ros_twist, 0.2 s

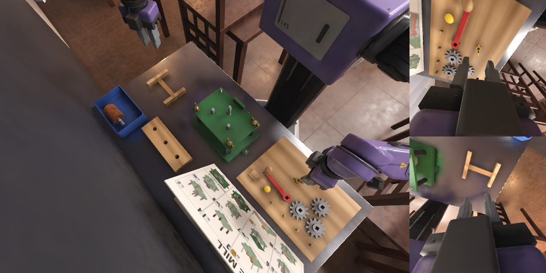R 495 -277 262, 0 1 -100, 54 -84 -1, 28. L 357 331 139, 0 -1 -100, -97 -25 1, 36. Base. Camera 633 249 736, -16 -32 -93, -80 59 -6

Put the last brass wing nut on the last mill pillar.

right_twist: {linear: {x: 0.000, y: 0.000, z: 0.000}, angular: {x: 0.00, y: 0.00, z: 0.00}}
right_gripper: {position: 0.028}
left_twist: {linear: {x: -0.004, y: 0.010, z: -0.189}, angular: {x: 0.00, y: -0.01, z: 0.37}}
left_gripper: {position: 0.036}
cmd_vel: {linear: {x: 0.000, y: 0.000}, angular: {z: 0.00}}
